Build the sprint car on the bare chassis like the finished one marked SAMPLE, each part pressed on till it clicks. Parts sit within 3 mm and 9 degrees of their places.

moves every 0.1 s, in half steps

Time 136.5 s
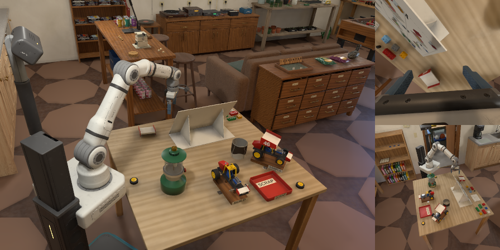C533 R486724637498600505480504402110e435637563

R446558544498540500500
R445562540498540500500
R445564540498540500500
R445564540498540500500
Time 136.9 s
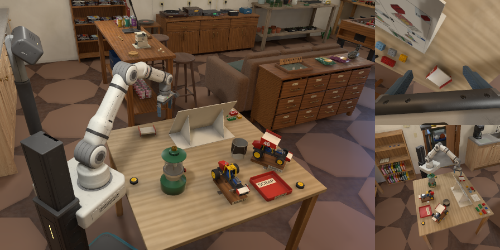C533 R473738647499600503450503414110e432641571

R445564538498540500500
R444564536498540500500
R444564536498542500500
R445564538498542500500
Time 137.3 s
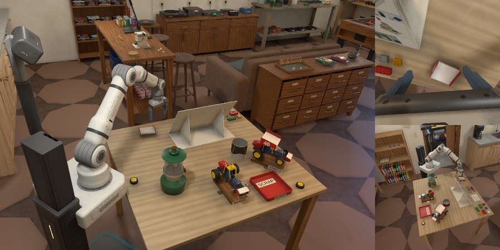C533 R462752655500600502427501432110e429648579

R445564538498540500500
R442564536500540502500
R442562534500540502500
R448558531500536500500
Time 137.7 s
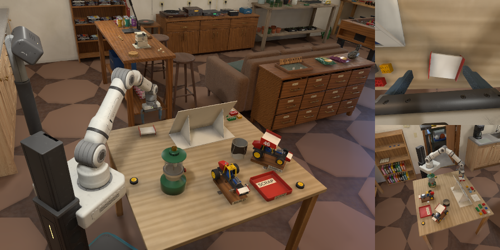C533 R450765662500600501411500455110e425656588

R455552528500532500500
R469538521500524500500
R479524511500516500500
hold
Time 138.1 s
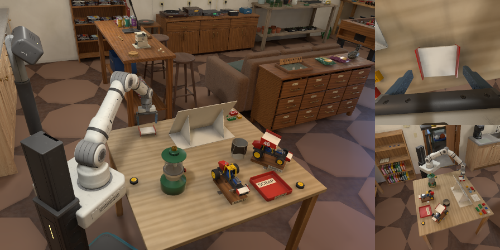C533 R443773667500600500404500472110e422662593

R496502501
hold
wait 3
R502498500
hold
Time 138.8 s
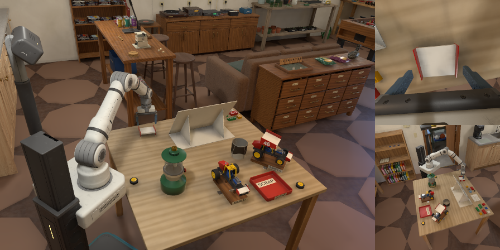C533 R443774667500600500404500473110e422662593

hold
hold
R500508498
R501520496
R501540496
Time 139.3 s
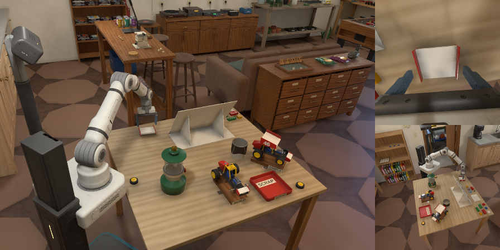C533 R443776667500600500404500473110e422663593

R502554500
R500554500
R500542500
R498528498
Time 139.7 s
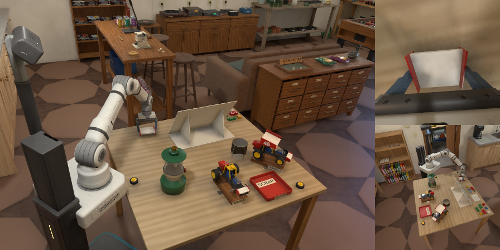C533 R443786667500600500404500473110e423669596

R500520500500500500500
hold
R500504500
hold
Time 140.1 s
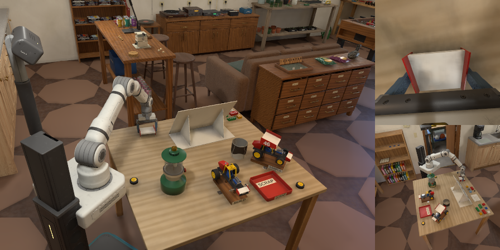C533 R443788667500600500404500473110e423671597

hold
hold
R500498498500500500460
R500498498500500500460
R500500500500500500460
